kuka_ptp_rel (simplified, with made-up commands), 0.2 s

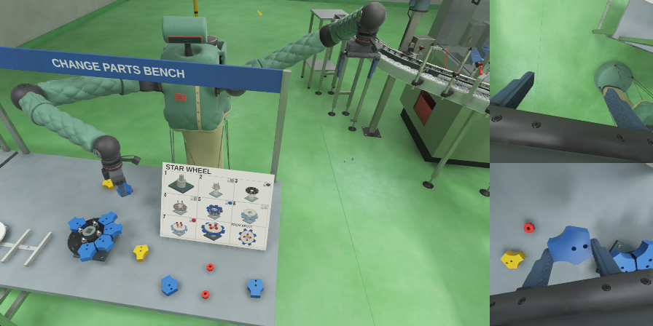R joints 102 44 -100 108 -82 86 -58, 740 -156 132, -1 0 -100, 85 52 0, 57. L joints 35 119 -11 98 119 -112 2, 419 739 514, 0 0 -100, 0 -100 0, 110. Torso joints 584. Base. Camera 1503 354 970, -75 -2 -66, -5 100 3

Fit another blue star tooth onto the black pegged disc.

R: PTP_REL {A1 0.71, A2 0.25, A3 -0.96, A4 -5.03, A5 0.38, A6 0.39, A7 0.03}
R: GRIP(47.4)
L: PTP_REL {A1 0.06, A2 -0.01, A3 -0.05, A4 -0.01, A5 -0.01, A6 -0.01, A7 -0.03}
